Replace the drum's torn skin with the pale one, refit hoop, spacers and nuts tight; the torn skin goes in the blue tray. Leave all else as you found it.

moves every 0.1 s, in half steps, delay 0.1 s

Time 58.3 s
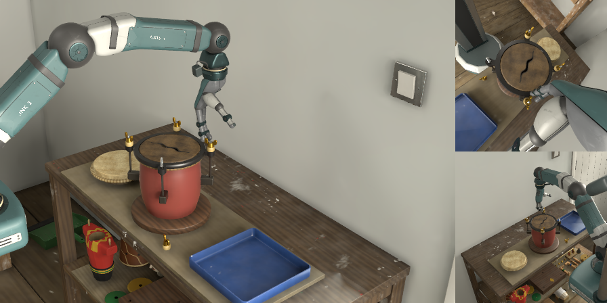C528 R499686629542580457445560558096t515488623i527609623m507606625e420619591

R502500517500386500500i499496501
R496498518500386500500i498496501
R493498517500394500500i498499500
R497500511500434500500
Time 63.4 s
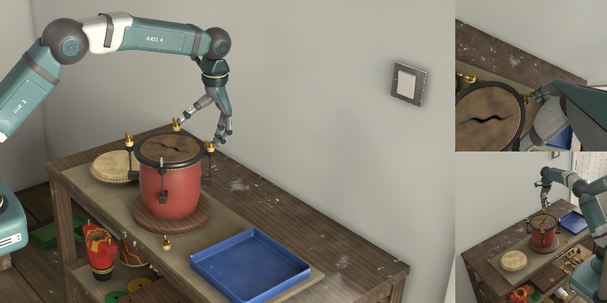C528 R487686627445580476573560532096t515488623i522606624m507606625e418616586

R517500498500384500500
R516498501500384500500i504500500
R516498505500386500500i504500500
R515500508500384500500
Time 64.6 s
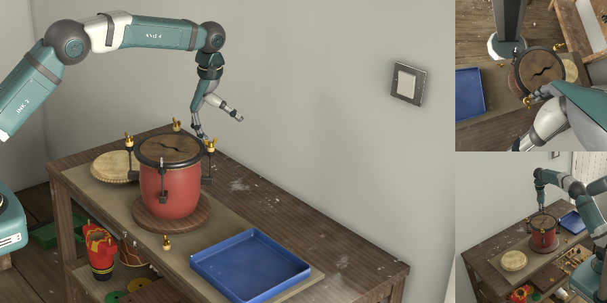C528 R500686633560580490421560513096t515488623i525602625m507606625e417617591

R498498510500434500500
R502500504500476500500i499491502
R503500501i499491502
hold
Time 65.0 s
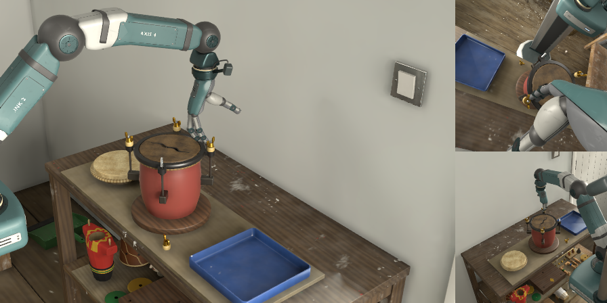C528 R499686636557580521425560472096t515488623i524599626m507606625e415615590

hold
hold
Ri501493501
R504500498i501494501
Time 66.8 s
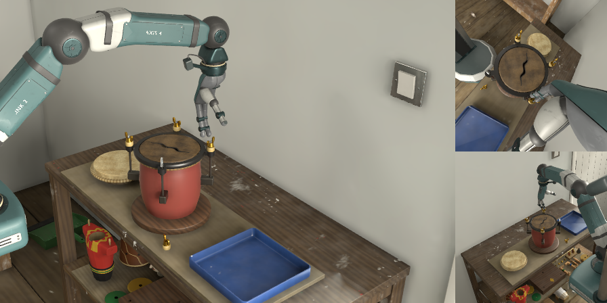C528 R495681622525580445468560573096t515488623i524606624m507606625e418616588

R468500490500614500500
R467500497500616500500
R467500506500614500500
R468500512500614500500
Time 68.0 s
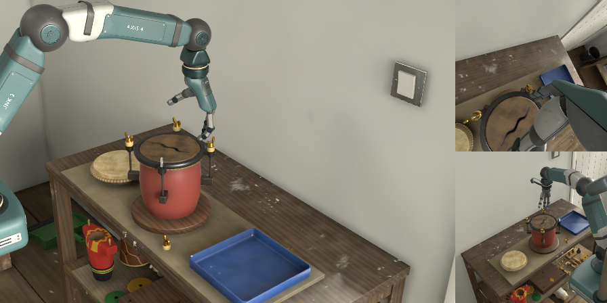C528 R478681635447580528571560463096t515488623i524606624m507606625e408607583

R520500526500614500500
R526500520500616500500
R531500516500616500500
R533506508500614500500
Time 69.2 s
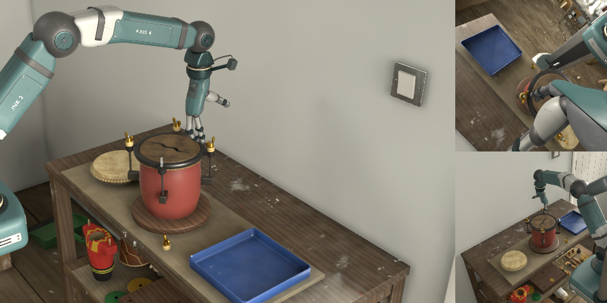C528 R494686641542580543444560443096t515488623i524606624m507606625e413613590

R490500489500408500500
R485498488500392500500
R483498489500390500500
R485500488500388500500
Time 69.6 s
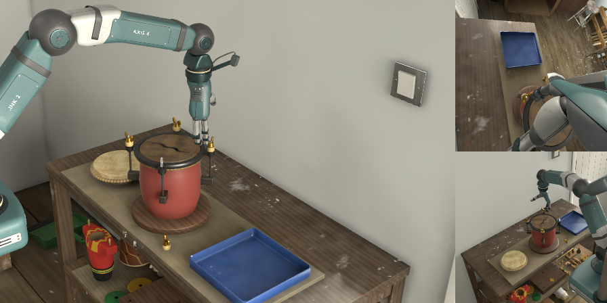C528 R491686640508580559489560421096t515488623i523605624m507606625e412611587

R488498486502388499500
R492500484502388499500
R494500483500388500500
R498500483500388500500
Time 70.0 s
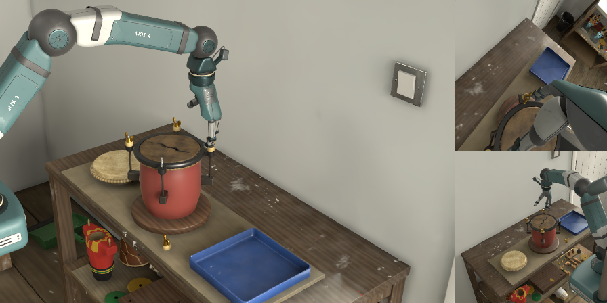C528 R486686636461580546551560439096t515488623i523607624m507606625e412610585

R501500484500388500500i502499500
R503500483500388500500
R505500484500386500500i503498501
R509500487500386500500
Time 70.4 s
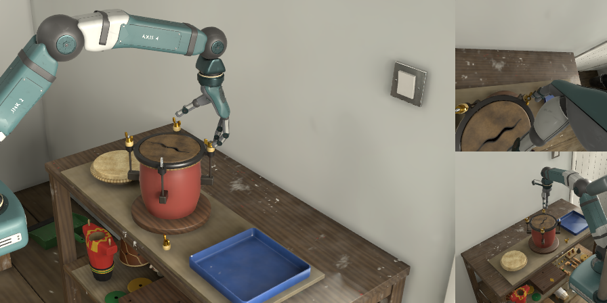C528 R486686630440580503580560496096t515488623i523606624m507606625e416613585

R510500488500388500500
R512500492500388500500
R513500495500388500500
R514500497500386500500
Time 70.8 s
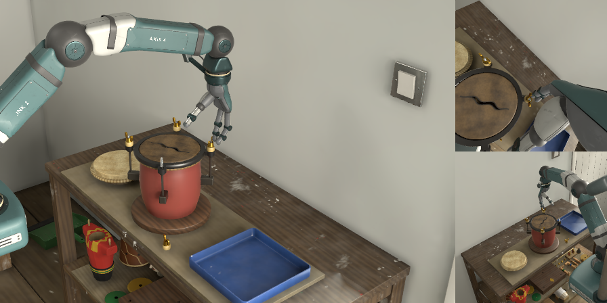C528 R489686626458580457556560557096t515488623i523606624m507606625e419617587

R516500501500388500500i503499500
R516500505498388501500
R515500508498386501500
R512500510498386501500i503501500
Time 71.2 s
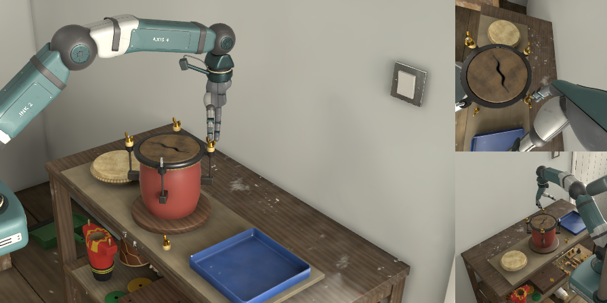C528 R495686626504580440495560580096t515488623i524603625m507606625e421620590

R508498512498388501500
R507498514498388501500i503503499
R504500516498388501500
R502500517500388500500i502502499
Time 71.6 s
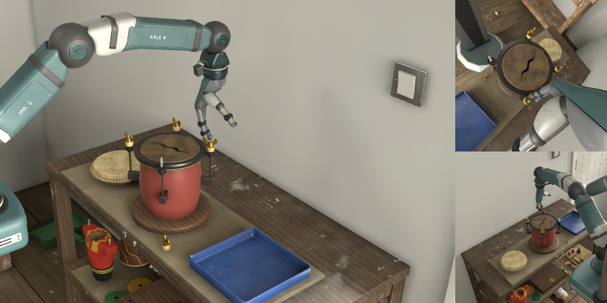C528 R499686629543580458443560556096t515488623i525605625m507606625e420619591

R499500516500388500500
R495500516500388500500i501502499
R495500516498396501500
R498498510500434500500
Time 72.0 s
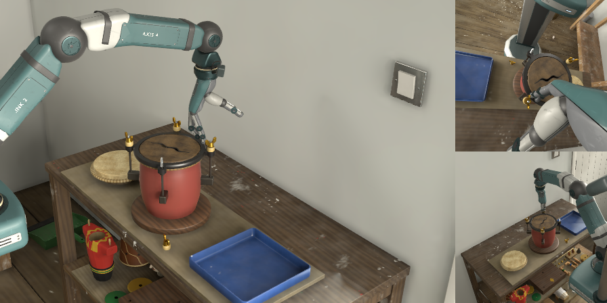C528 R499686635560580509421560488096t515488623i525604625m507606625e416616590

R499500503500476500500i501504498
hold
Ri500503498
hold
R502500499i500504498
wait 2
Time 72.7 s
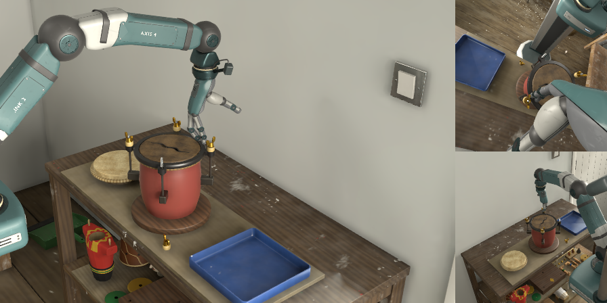C528 R499686636557580521425560473096t515488623i524605624m507606625e415615590

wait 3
R502498499500506500500i500504498
R503486492500536500500
R503474483500572500500i500505497
R501476475500596500500i500503499
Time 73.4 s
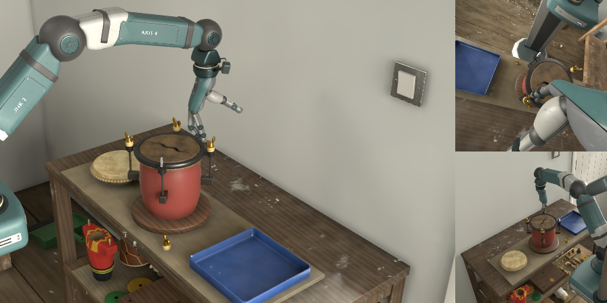C528 R499684634559580509421560487096t515488623i524605624m507606625e415615590

R501486470500608500500i500501499
R497496468500614500500i501500500
R491500469500616500500i500499500
R482500473500616500500
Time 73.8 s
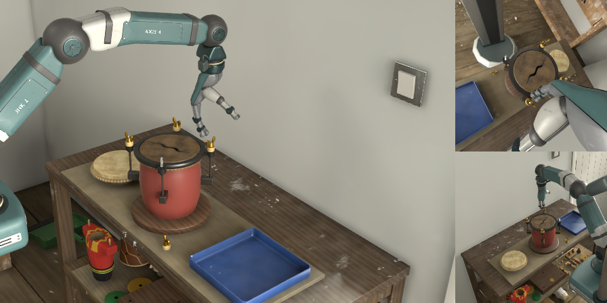C528 R498681626548580463437560549096t515488623i524606624m507606625e417616589

R477500478500614500500
R473498482500614500500
R469498487500614500500
R466500495500614500500
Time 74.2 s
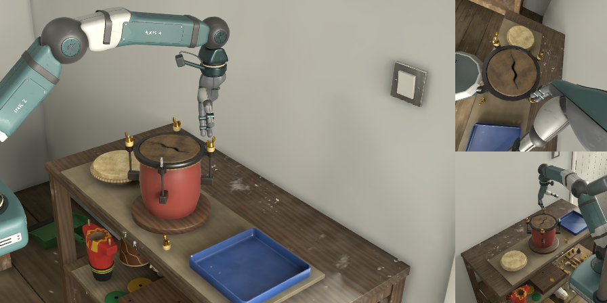C528 R491681621503580440496560580096t515488623i524606624m507606625e417615587

R466500504500614500500
R470500511500614500500
R470500515500614500500
R473500523500616500500
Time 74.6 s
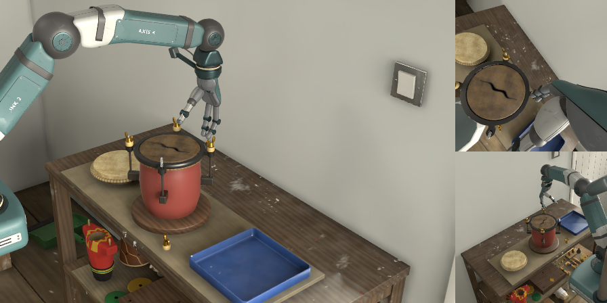C528 R483681623457580458557560556096t515488623i524606624m507606625e414612585

R479498529500614500500
R487500531500614500500
R492500533500614500500
R499500534500614500500
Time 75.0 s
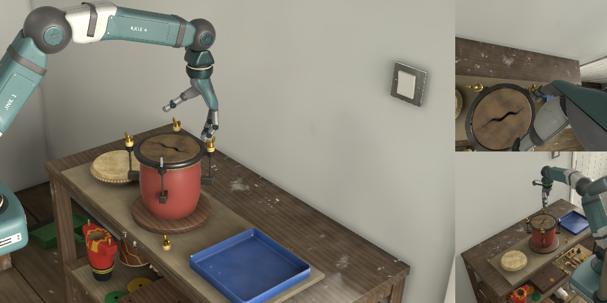C528 R478681630440580499580560501096t515488623i524606624m507606625e410608583

R506500533500614500500
R514500531500614500500
R519500528500614500500
R524500521500616500500
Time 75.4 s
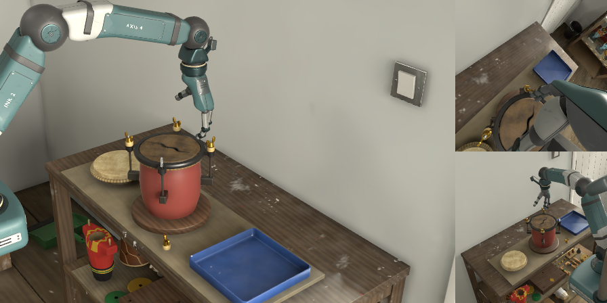C528 R481681639465580549546560435096t515488623i524606624m507606625e408607584

R529500517500616500500
R531504509500614500500
R533510503500612500500
R530520498500606500500
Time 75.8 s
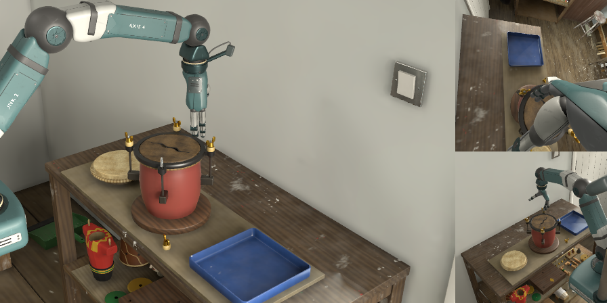C528 R489682643514580558481560422096t515488623i524606624m507606625e410609587

R526526494500590500500
R515520495500554500500
R505506497502520499500
R499500498
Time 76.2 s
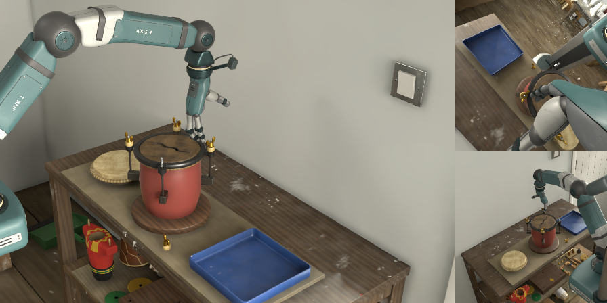C528 R495686641542580543444560443096t515488623i524606624m507606625e413613590

hold
hold
R495500496500454500500
R488500490500408500500
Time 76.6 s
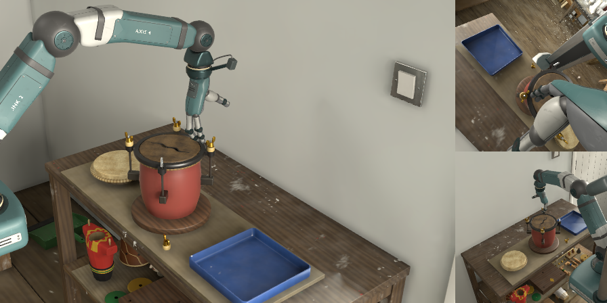C528 R494686641541580545446560441096t515488623i524606624m507606625e413613589

R484498486500392500500
R482498487500390500500
R485500488500388500500
R487500484500388500500i502501500
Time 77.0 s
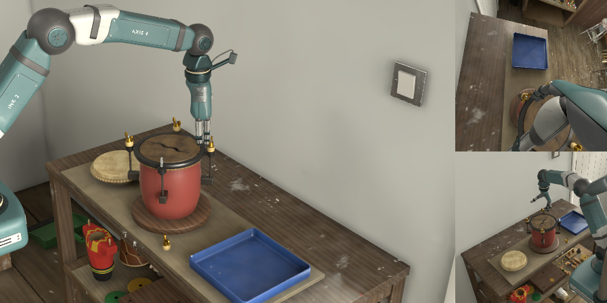C528 R489686639496580560506560420096t515488623i522606624m507606625e411610586

R493500481500388500500
R495500482500388500500
R498500483500388500500i503499500
R501500484500388500500
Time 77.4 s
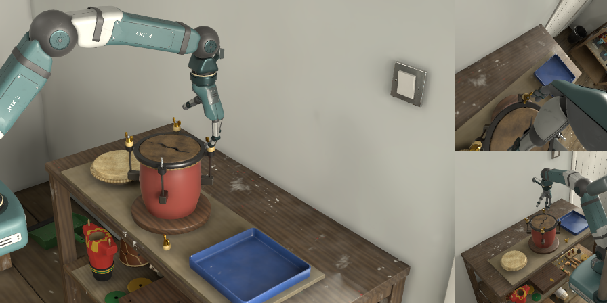C528 R486686635457580542557560444096t515488623i523607624m507606625e413611585

R505500484500388500500i503498500
R507500483500388500500i503497501
R509500487500386500500i502496501
R510500488500386500500i502494502
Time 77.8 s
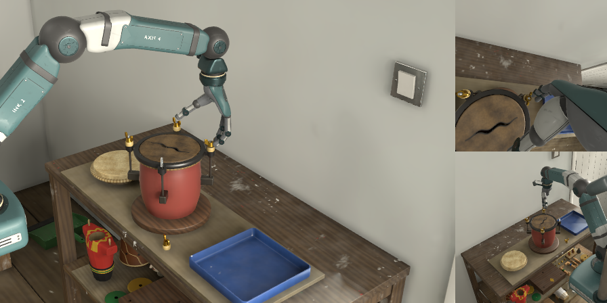C528 R486686629440580490579560513096t515488623i524607623m507606625e417614585

R513500491500388500500i502493502
R515498495500388500500i502491503
R514500497500388500500i501490503
R514500502500388500500i501489503
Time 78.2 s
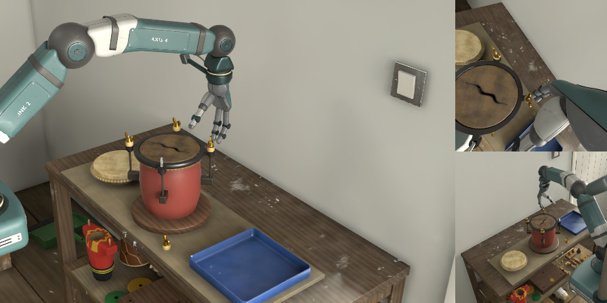C528 R491686625468580449543560567096t515488623i524604624m507606625e420618588

R513498504500388500500
R514498506500388500500i501491502
R513498507498388501500i501491502
R510498511498388501500
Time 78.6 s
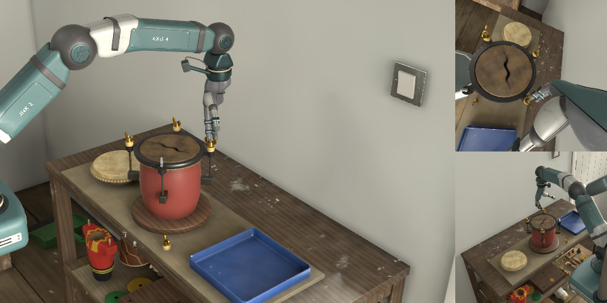C528 R497686626516580442479560577096t515488623i524600626m507606625e421620590

R507498514498386501500
R505498513498388501500
R503498514500388500500i500493501
R501498515500388500500
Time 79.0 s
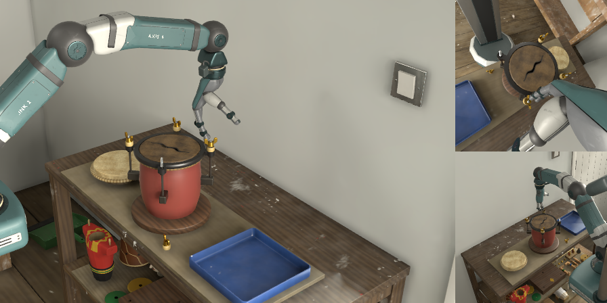C528 R500686631554580473429560536096t515488623i524598626m507606625e419619591

R497498515500388500500
R496498513500396500500
R497498508500434500500
hold
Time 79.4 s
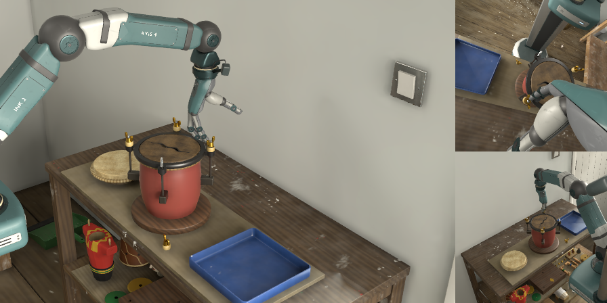C528 R499686636558580518424560476096t515488623i523598626m507606625e415615590

hold
R503498501500500500500
Ri501493501
hold
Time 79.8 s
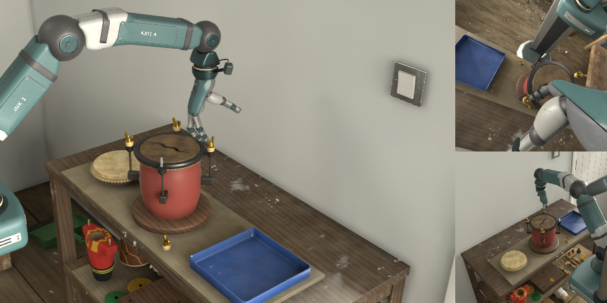C528 R499686636556580521425560472096t515488623i523597626m507606625e415615590

R502500499i500492502
Ri500492502
hold
Ri501501499
